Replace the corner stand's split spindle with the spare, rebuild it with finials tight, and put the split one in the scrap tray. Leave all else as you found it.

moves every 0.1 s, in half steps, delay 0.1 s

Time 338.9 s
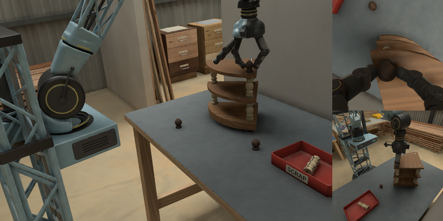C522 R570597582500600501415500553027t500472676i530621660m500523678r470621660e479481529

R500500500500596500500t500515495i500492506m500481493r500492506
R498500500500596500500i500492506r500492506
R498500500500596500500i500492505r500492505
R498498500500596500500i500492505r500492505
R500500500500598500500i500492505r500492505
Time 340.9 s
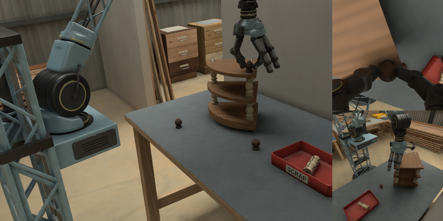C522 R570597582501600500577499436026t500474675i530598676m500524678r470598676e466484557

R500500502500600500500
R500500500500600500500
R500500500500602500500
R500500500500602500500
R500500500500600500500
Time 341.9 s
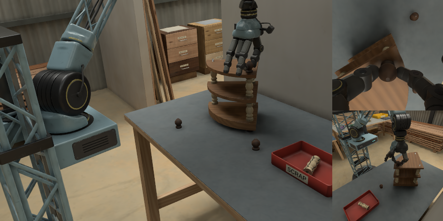C522 R570598582500600500417500444026t500474675i530598676m500524678r470598676e460494576

R500500500502572500500t500505499m500491498
R500500500502534500500t500501500m500501500r500501500
Rt500499500r500501500
Rm500501500
R498500500500472500500m500501500
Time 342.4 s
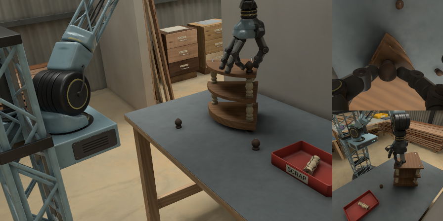C522 R570598582500600501402500482029t500473676i530598676m500525678r470599675e459498581

R500500500500434500500t500498500m500502500
R500500498500406500500t500494500i500505497m500506500r500505498
R500498498500400500500t500493500i500514491r500515491e511478467
R500498500500400500500t500496500i500516490r500515491
R500500500500400500500i500516489
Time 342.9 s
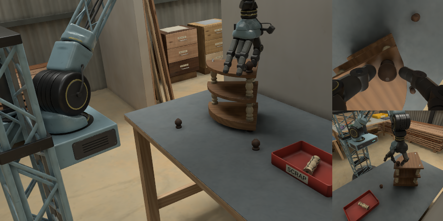C522 R570598582500600501426500433039t500468676i530603673m500530678r470604673e460493575

R502500500500400500500i500514490r500510492
R500500498500400500500i500510492r500507494
R500498500502400500500r500508493
R500500500502400500500i500503497r500507494
R500498498502400500500
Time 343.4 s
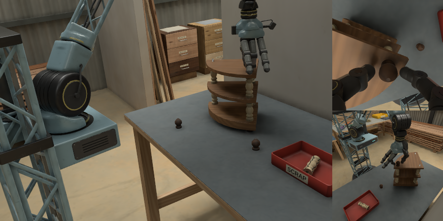C522 R570597582500600500513500401042t500466676i530623658m500531678r470621660e463488566

R498500500500400500500
R500498500500400500500
R500500500500400500500
R500500500502402500500e511490473
R500498500502404500500
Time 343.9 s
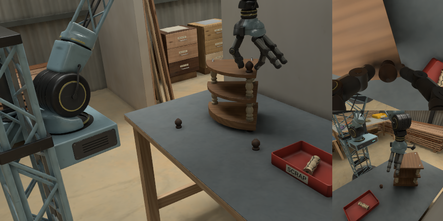C522 R570597582500600500580500440042t500466676i530624657m500531678r470624657e467485556

R500498500500404500500
R500500500500404500500
R500500498500406500500
R500500498502406500500
R500500500502404500500
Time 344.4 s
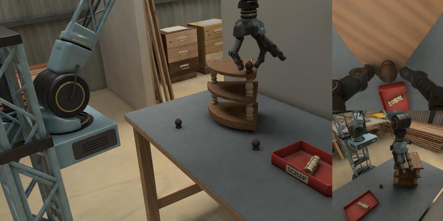C522 R570597582500600500598500520042t500466676i530624657m500531678r470624657e469483549

R500500500500404500500
R500500500500404500500
R500500500500404500500
R500500500502404500500
R500498500502406500500
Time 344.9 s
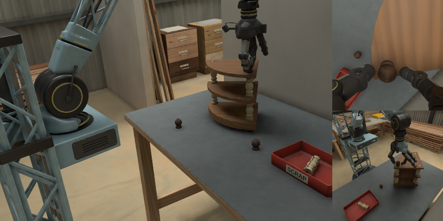C522 R570597582500600501543499590042t500466676i530624657m500531678r470624657e473481541

R500498500500406500500
R500500500500404500500
R500500500500404500500e512502479
R500500498500404500500
R500500500502404500500t500501500m500499500
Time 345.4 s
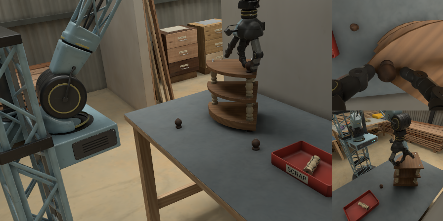C522 R570597582500600501462499592042t500466676i530624657m500531678r470624657e476481534

R500500500502404500500t500504499i500498502m500494499r500498501
R500500498500406500500t500501500i500501500m500499500r500501500
R500500500500432500500
R500500500500468500500
R500500500
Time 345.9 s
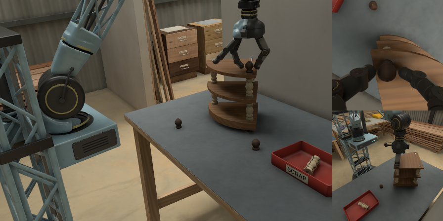C522 R570597582500600501411499546038t500468676i530625657m500529678r470624657e479482528

hold
hold
Rt500502500m500498500
Rt500505500m500495500
hold
Rt500505500m500495500
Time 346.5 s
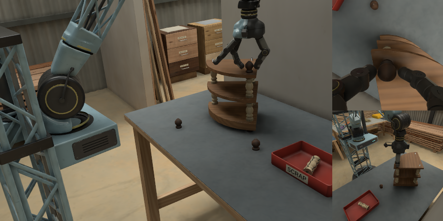C522 R570597582500600501410499543036t500469676i530624658m500528678r470625657e480482528

Rt500505500m500495500
R498500500500506500500t500501500m500499500
R498500500500536500500t500505498i500499500m500493497r500498502
R498500500498572500500t500510496i500496503m500485494r500493506
R498500500498592500500t500514495i500492506m500481493
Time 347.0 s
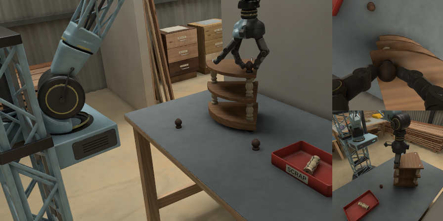C522 R570597582500600501418499557027t500473676i530621660m500523677r470624658e479482529

R500498500500596500500i500493505r500492506
R500498500500596500500i500495504m500482494r500492506
R500498500500596500500i500498501r500492506
R498498500500596498500r500492505e481498534
R498498500500596498500r500492505
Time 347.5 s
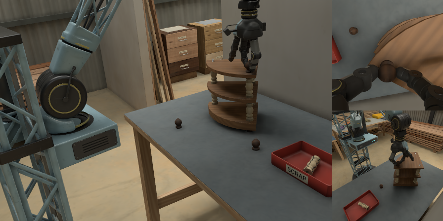C522 R570597582500600501487499599025t500474675i530607671m500522677r470612667e476481535

R498498500500596500500i500502498r500492505
R500498500500596500500r500492505
R500498500500596500500r500492505
R500498500498596500500
R500498500498596500500
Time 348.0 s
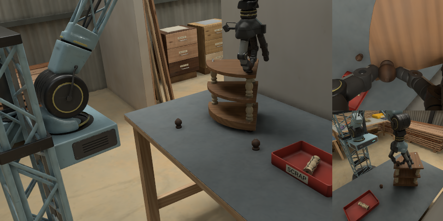C522 R570597582501600501566499576025t500474675i530602674m500522677r470600674e472481542

R498498500500596500500
R498498500500596500500
R498498500500596500500
R500498500500596500500
R498498500500596500500
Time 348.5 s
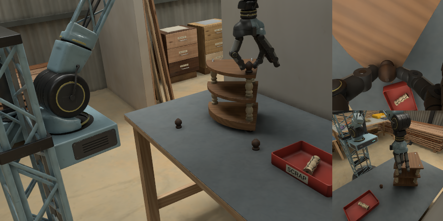C522 R570597582501600500600499501025t500474675i530602674m500522677r470598676e469482549

R498500502500596500500
R498500502500598500500e486512540
R498498502500598500500
R500500502500600500500
R500500502500600500500
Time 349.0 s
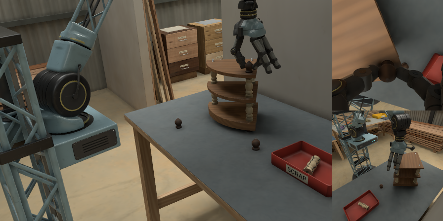C522 R570598582501600500567499426025t500474675i530602674m500523678r470598676e465485558

R500500502500600500500
R498500502500600500500
R498500502500600500500
R500500502502600500500
R500500502502600500500
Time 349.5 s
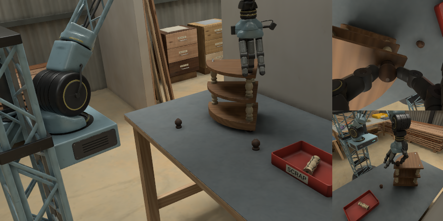C522 R570598582501600500486500401025t500474675i530602674m500523678r470598676e462488567

R500500502500600500500e486524544
R500500502500600500500
R500500502500600500500
R500500502502600500500
R500500502500594500500t500509497i500505497m500485495
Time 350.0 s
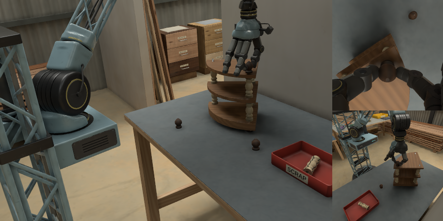C522 R570598582500600500420500440025t500474675i530602674m500523678r470598676e460494576

R500500502500562500500t500503499i500502499m500495499
R500500502500526500500t500499500i500501500m500501500
hold
R500500500502492500500t500499500
R500500500500460500500t500499500i500498501m500500499
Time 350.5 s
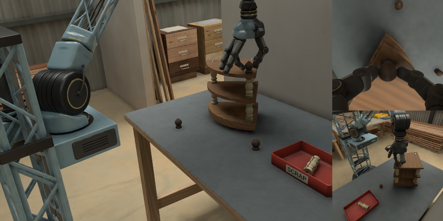C522 R570598582500600500402500482029t500473676i530602674m500525678r470598676e459498581

R500500498500424500500t500497500i500503498m500503500r500505497
R500500500500402500500t500493500i500510493m500507500r500512493e509478467
R500500498502398500500i500514490m500508500r500516490
R500500500500400500500t500496500i500516488m500504500r500516489
R500498498500400500500i500513490r500514490
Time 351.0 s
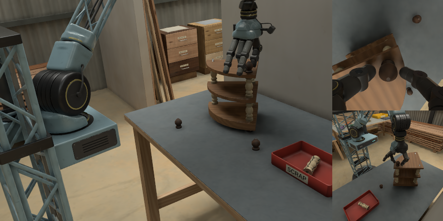C522 R570598582500600501437500423042t500467676i530612667m500532678r470610668e460493575

R500498500500400500500i500509493r500511491
R500500500502400500500i500505496r500507494
R500500500502400500500i500503498
R500500500500400500500
R500498498500400500500r500505496
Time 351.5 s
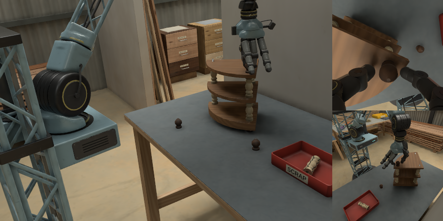C522 R570598582500600501510501401043t500466676i530624658m500532678r470621661e463488564

R500500500500400500500i500501499
R500498498502400500500e511488471
R500500500502402500500r500501499
R500500500500404500500
R500500500500404500500
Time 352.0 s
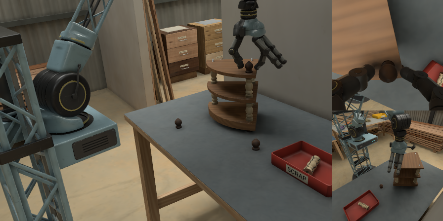C522 R570598582500600501583500444043t500466676i530623658m500532678r470625657e466484556

R500498500500404500500
R500498500502404500500
R500500500502404500500
R500500498500404500500
R500500500500404500500
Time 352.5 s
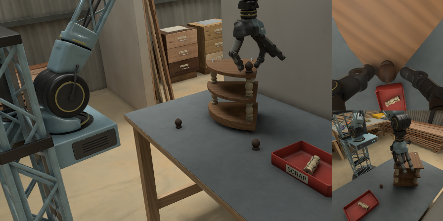C522 R570598582500600501597499525043t500466676i530623658m500532678r470625657e470482548

R500498500500404500500
R500500500502406500500
R500500500502406500500
R500500500500404500500
R500500500500404500500
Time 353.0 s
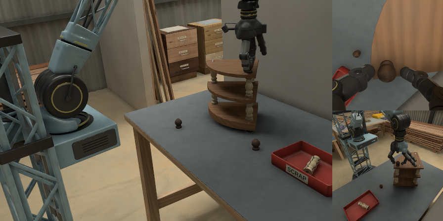C522 R570597582500600501539499592043t500466676i530623658m500532678r470625657e473481541

R500500500500404500500e512500479
R500500498500404500500
R500498500500404500500
R500500500502404500500
R500500500502406500500
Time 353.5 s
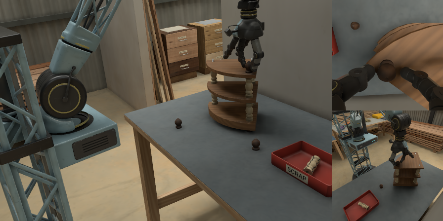C522 R570597582500600501464499593043t500466676i530623658m500532678r470625657e476481534

R500500498500406500500t500503499i500501499m500495499r500498501
R500500500500410500500t500501500m500499500r500499500
R500500500500442500500t500503500m500496500
R500500500500476500500t500507499i500499501m500490498r500497503
Rt500501500i500502498m500498500r500501500
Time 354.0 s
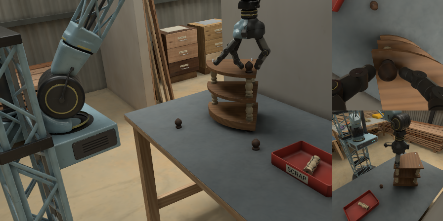C522 R570597582500600501410500543037t500468675i530622659m500529678r470623657e480482528

Rt500498501i500503497m500503501r500502499
Rt500497501i500503497m500506502
Ri500504497m500504501
Rt500502500i500503497m500498500
R498500498t500505500m500494500
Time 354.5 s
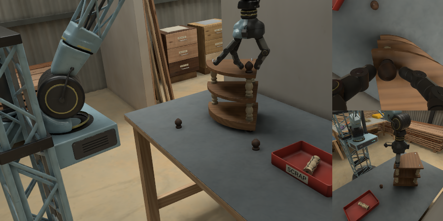C522 R570597582500600501410500543038t500468676i530623658m500530678r470625657e480482528

Ri500501499
R498500498t500505500m500494500
Rt500502499m500497499
Rt500509497i500496504m500486495r500497503
R500500500500502500500t500517494i500493506m500474489r500494506
R500500500500512500500t500523491i500493506m500467485r500491508
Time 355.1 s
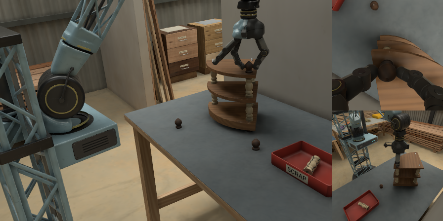C522 R570597582500600501410500543028t500472676i530625657m500524678r470625657e479481528

R500498500500524500500i500492506r500491508
R500498500500532500500t500523491i500492506m500467485r500491507
R500500500500492500500i500492506r500492506
Ri500492505
Ri500492505r500497502
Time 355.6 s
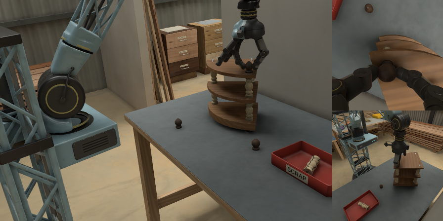C522 R570598582500600501417499556025t500474675i530614666m500522677r470613667e479481529

Ri500492505r500498501
Ri500492505
R500498500500504500500r500498501
R500498500500514498500r500496502
R500498500500518498500
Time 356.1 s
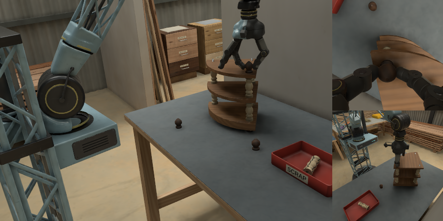C522 R570598582500600501412499548025t500474675i530601674m500522677r470607670e479482528

Rr500495503
R500498500500504500500r500495502
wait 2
Rr500495502
hold
R500496498
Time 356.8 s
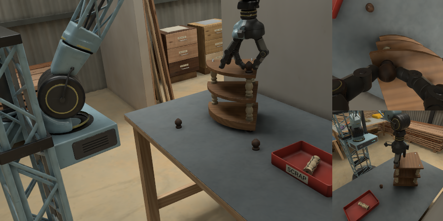C522 R570598582500600501416500555025t500474675i530600675m500522677r470598674e479481529

hold
hold
R500496498498524500500
R500496498498548500500
R500496498500560500500
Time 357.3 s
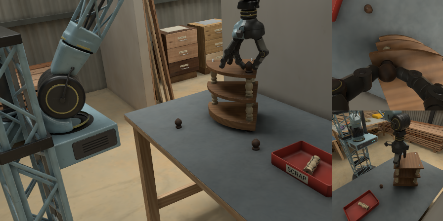C522 R570598582500600500422500563025t500474675i530600675m500522678r470595676e479481529

R500496498500560498500
R500496498500560498500
R500496498498560500500
R500496498500560500500
R500496498500558500500
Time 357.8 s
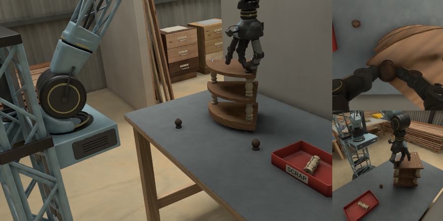C522 R570598582500600501464499593025t500474675i530600675m500522678r470595676e477481533

R500496498498558500500
R500496498498560500500
R500496500498560500500
R500496498500560498500
R500496498500558500500
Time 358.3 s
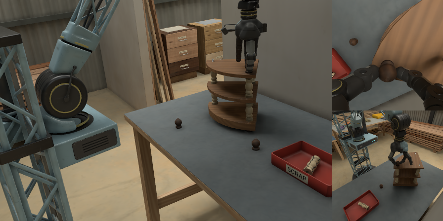C522 R570598582500600501515499599025t500474675i530600675m500522678r470595676e475481537

R500496498498558500500t500521492m500468485
R500498500498558500500
R500496500498560500500
R500496498500560500500
R500498498500558500500
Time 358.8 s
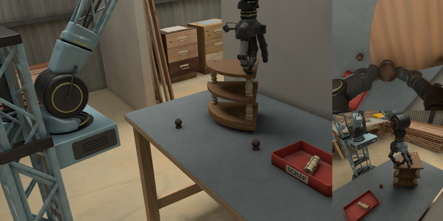C522 R570598582500600501558499582025t500474675i530600675m500522678r470595676e473481541

R500496498500558500500
R500496500498560500500
R500498500498560500500
R500498500500558500500e488504525
R500496498500558500500
